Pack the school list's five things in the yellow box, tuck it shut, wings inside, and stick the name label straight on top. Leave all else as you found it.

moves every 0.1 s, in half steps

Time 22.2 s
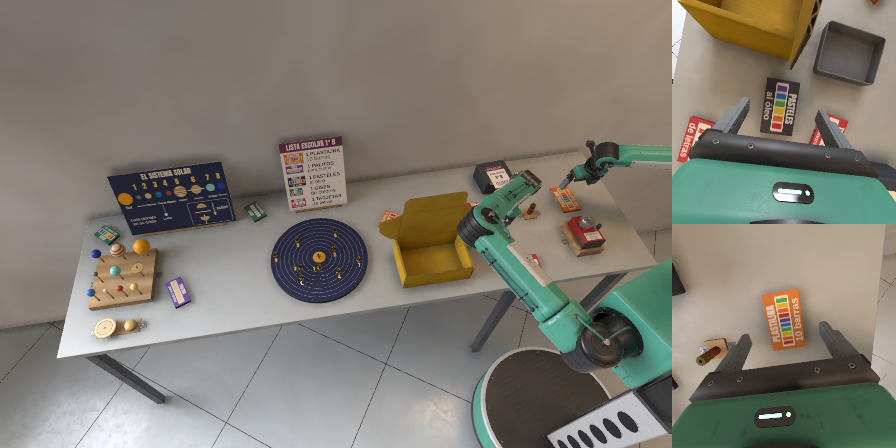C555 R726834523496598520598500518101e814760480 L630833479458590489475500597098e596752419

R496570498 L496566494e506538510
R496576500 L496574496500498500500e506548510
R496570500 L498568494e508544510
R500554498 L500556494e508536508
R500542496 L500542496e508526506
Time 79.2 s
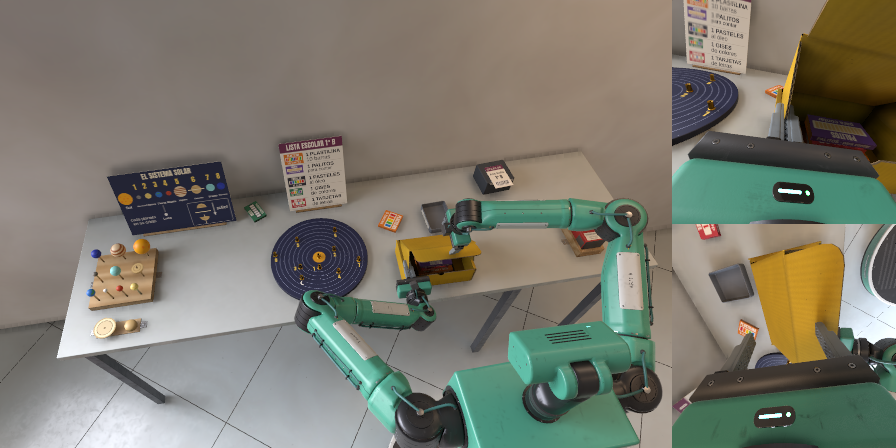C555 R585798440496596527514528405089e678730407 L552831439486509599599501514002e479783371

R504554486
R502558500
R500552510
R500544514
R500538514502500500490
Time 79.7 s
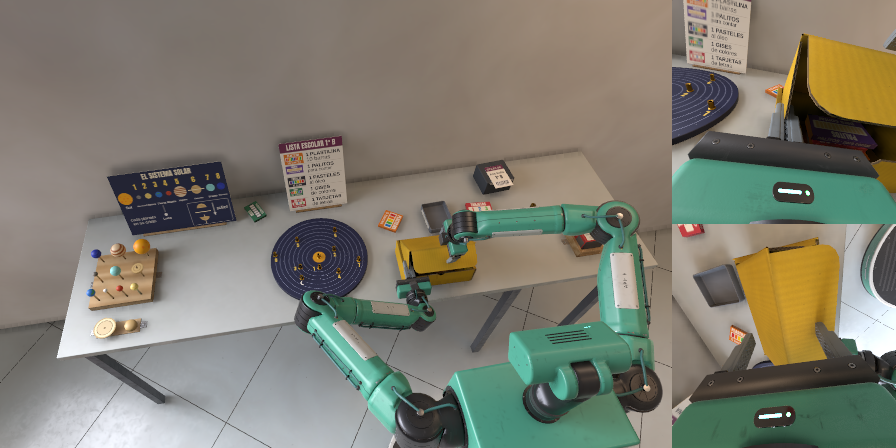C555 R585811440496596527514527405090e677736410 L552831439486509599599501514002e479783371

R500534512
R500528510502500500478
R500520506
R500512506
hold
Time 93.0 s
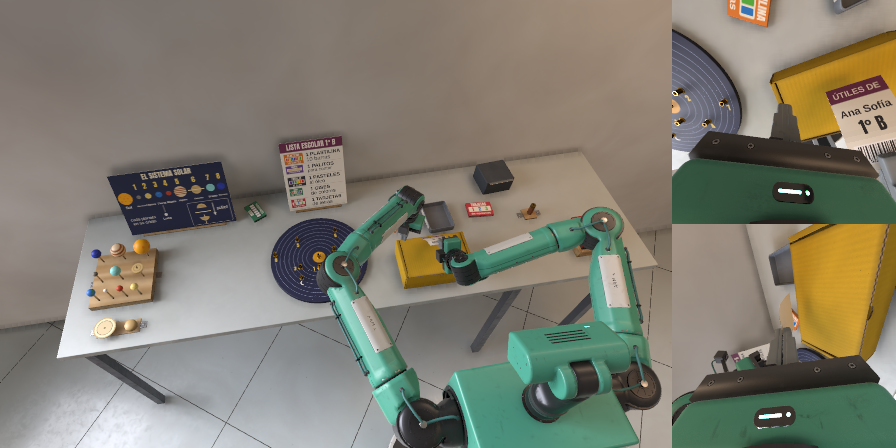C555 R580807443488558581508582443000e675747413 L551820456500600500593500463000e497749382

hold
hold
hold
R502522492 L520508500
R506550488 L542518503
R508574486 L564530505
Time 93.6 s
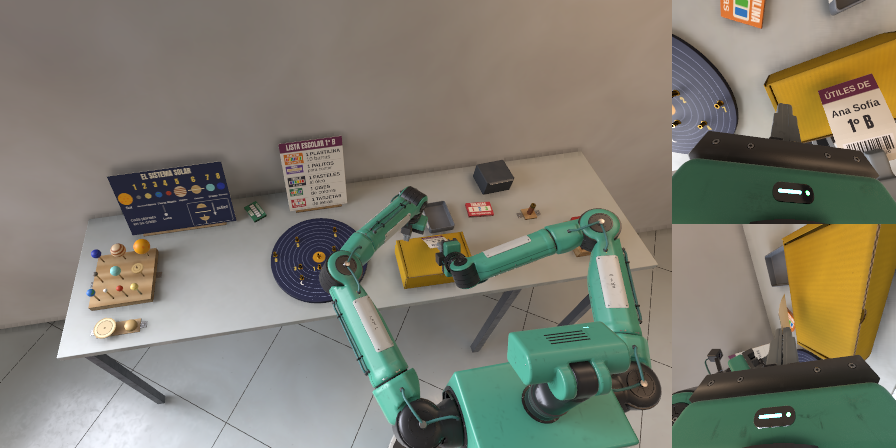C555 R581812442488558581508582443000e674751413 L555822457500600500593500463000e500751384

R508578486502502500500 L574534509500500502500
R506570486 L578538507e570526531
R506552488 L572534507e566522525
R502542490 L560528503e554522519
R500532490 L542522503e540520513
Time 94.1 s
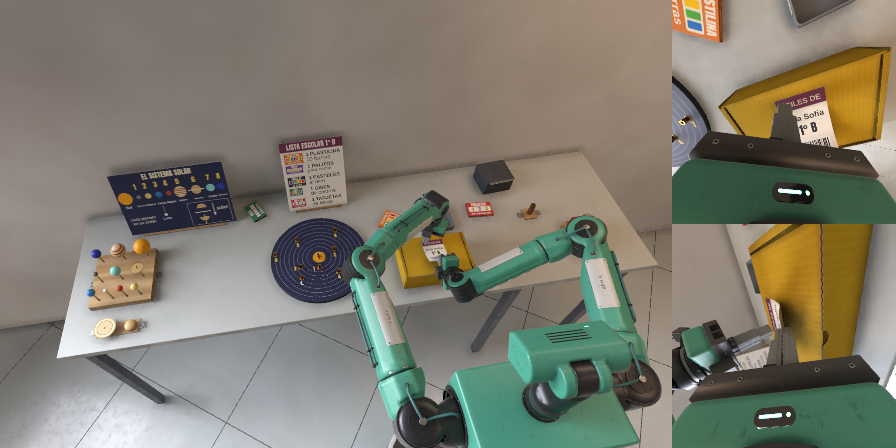C555 R582829440489557581508582444000e672761415 L573831459499600500593501463000e514756390

R500518494 L522526500
R500504496500500500516 L506530498
R500498496 L500524496
R500494496
hold
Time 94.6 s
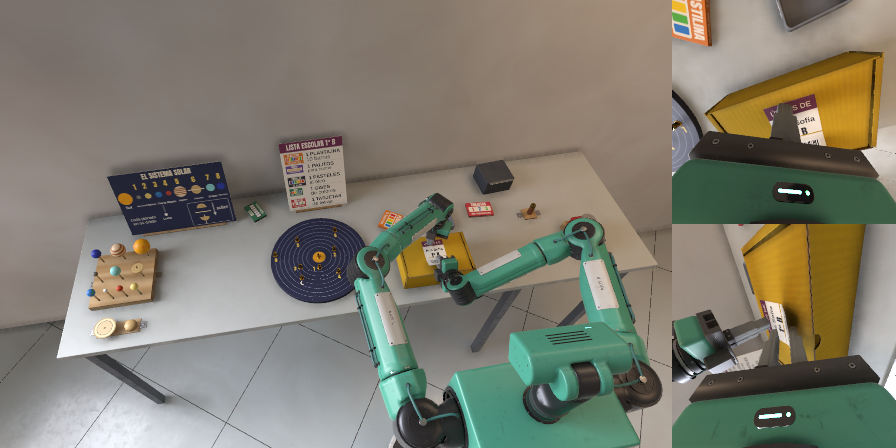C555 R582831439489557582508582444016e671762415 L576833460500600501593501463000e517758391

R500494494
R504480476
R513464452e504474498 L500522496
R531448432 L500506496
R549442429500500500534 L500492492
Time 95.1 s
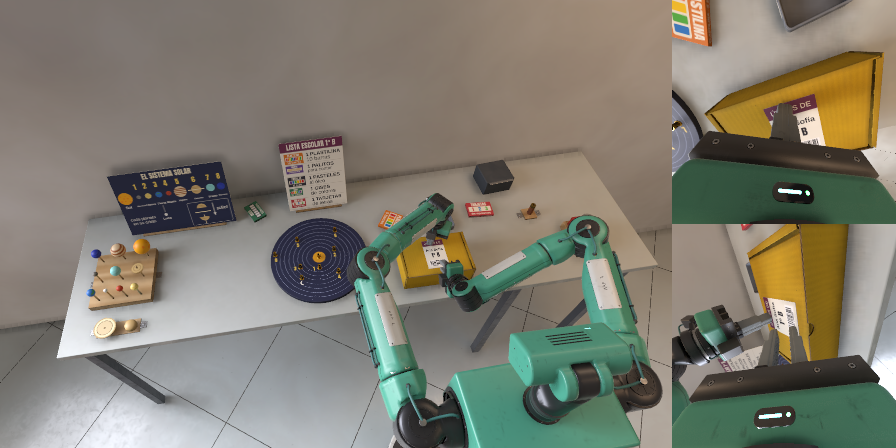C555 R585824430488557581508582444016e673758414 L576833460500600501593501463000e517758391

R571438437 L502492474
R587442451 L505500456e480490494
R599444465 L505516464e488498496
R598450479 L502526486
R584462489 L500512496498502500500
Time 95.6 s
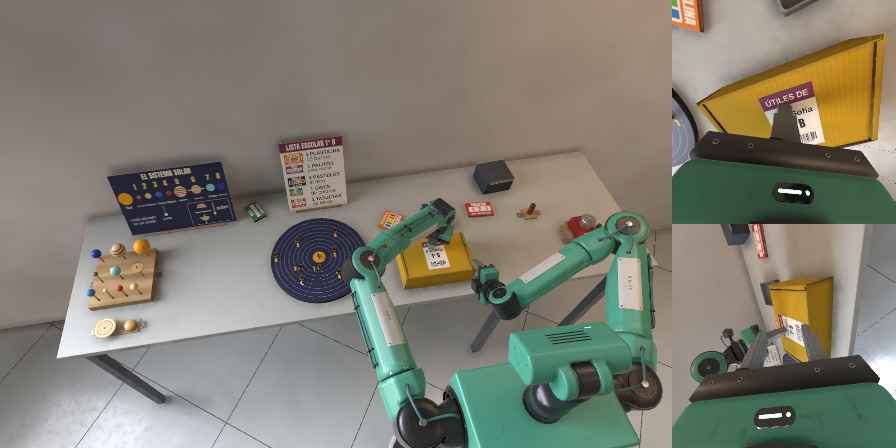C555 R607810419488557581508582444050e695749409 L576833455500600502593501463000e514756390

R562474495e574480467 L500494492
R532484498 L502494472
R510490496 L505500454
L503516462
L500526486
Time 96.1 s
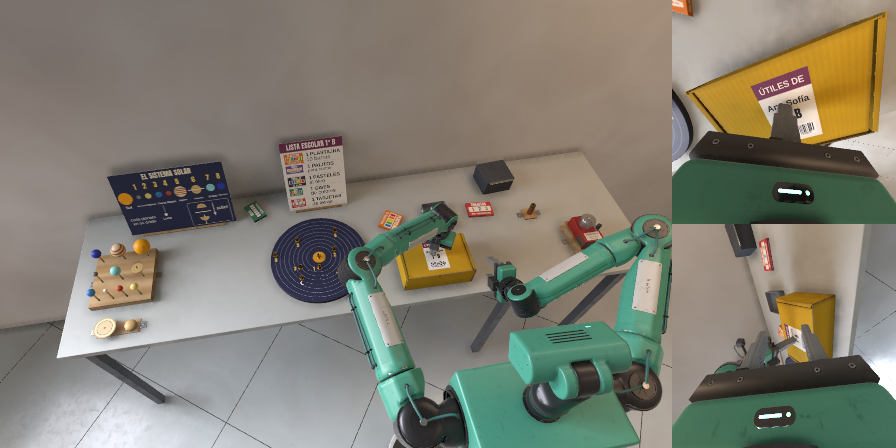C555 R616806419488557581508582444050e704746404 L577833449500600501593501463000e510755389

R500502500 L498512496
L500494492e502498500
L502494472e492492496
L505500454e486490494
L503516464
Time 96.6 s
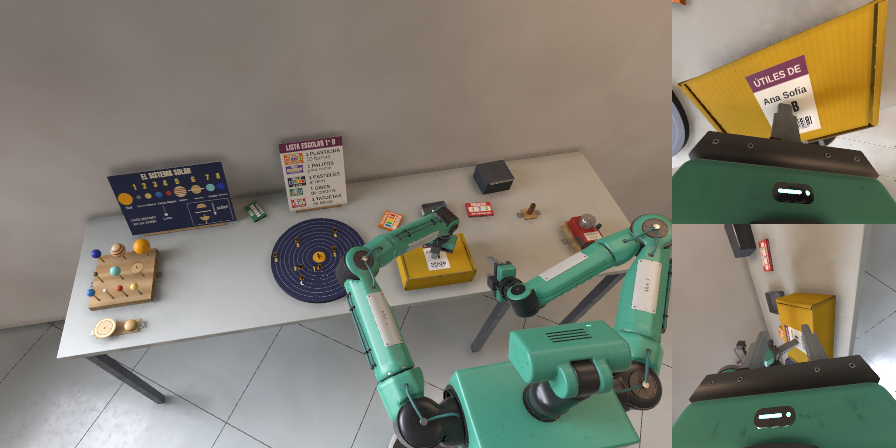C555 R616807419488557581508582443050e704746405 L578834444499600500593501463000e509754388

L500528486
L500512496
L500494492
L502494474
L505500456
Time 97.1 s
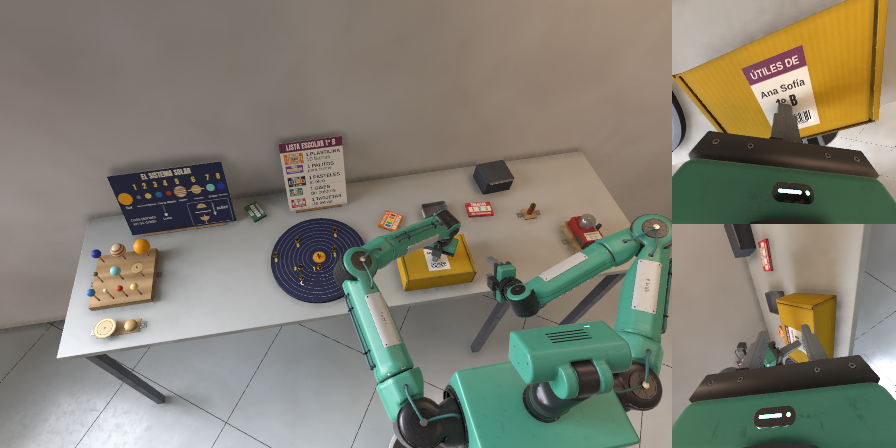C555 R616807419488557581508582443050e704746405 L578833441499600500593501463000e507753387

L503518464e494502498
L500530488
hold
L498522498
L498500496
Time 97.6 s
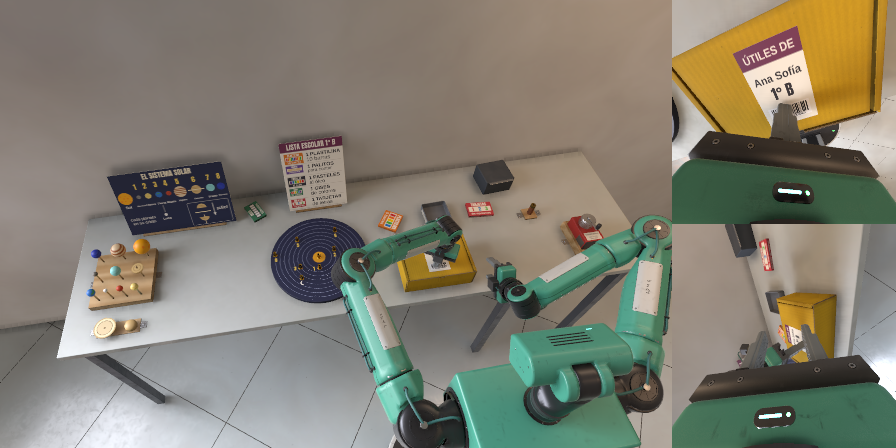C555 R616806418488557581508582444050e704746405 L579834438500600502593501463000e506752387

L494472494496500500540
L484436492498500500540
L468410492500500500540e472456480
L448416489e458456471
L430430491e448466467
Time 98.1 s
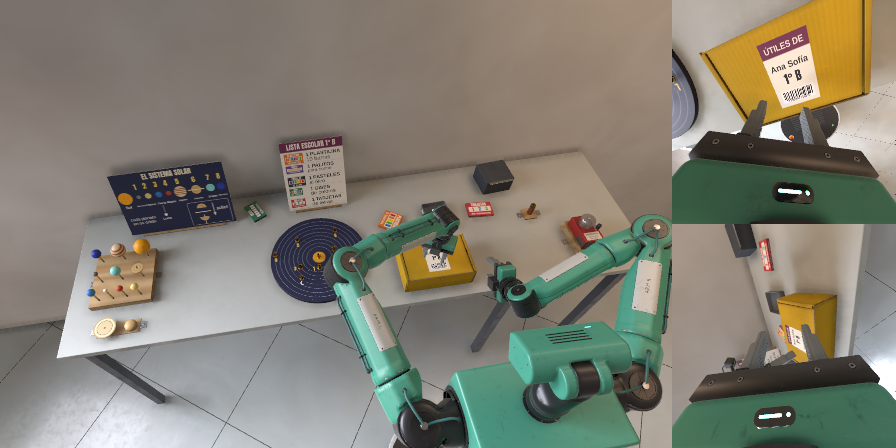C555 R616806419488557581508582444050e704746405 L573819436500600500593500463050e500744382

L420440493e443476463
L420444495e445482463
L436458493e458486469
L454468493
L476482496
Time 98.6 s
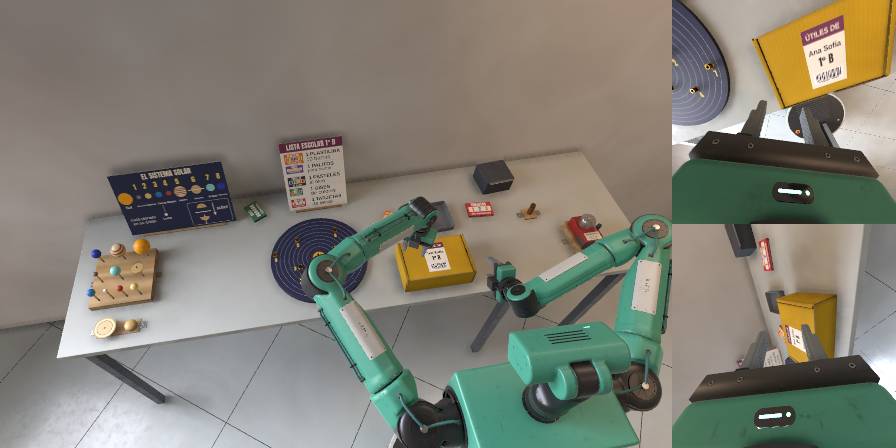C555 R615806419488557581508582444050e704746405 L555807435500600500593500463050e487739373

L492492498
hold
hold
hold
hold
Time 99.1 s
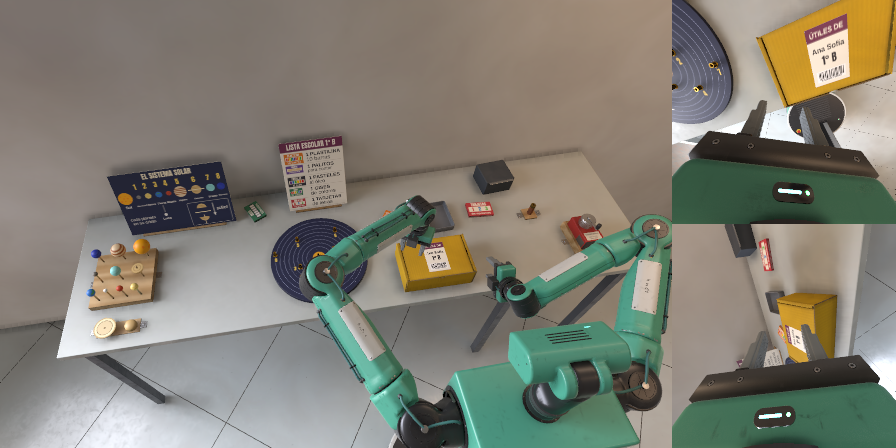C555 R616806419488557581508582444050e704746405 L554806435500600500593500463050e487739373

hold
hold
hold
hold
hold
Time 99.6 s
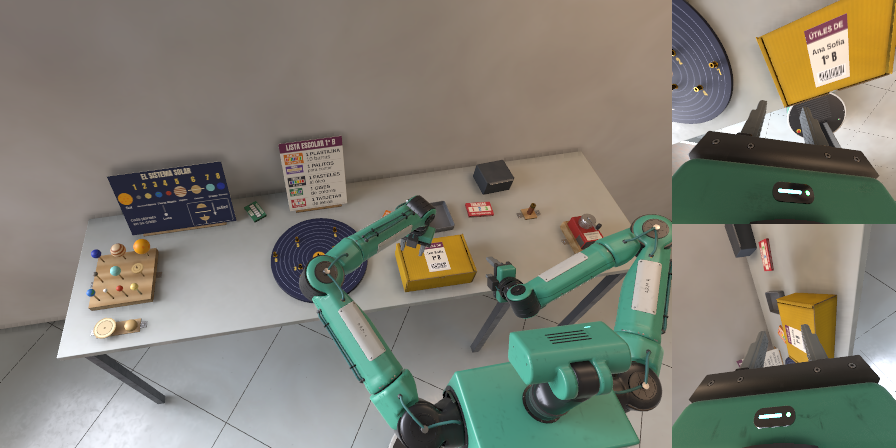C555 R616806419488557581508582444050e704746405 L554806435500600500593500463050e487739373

done
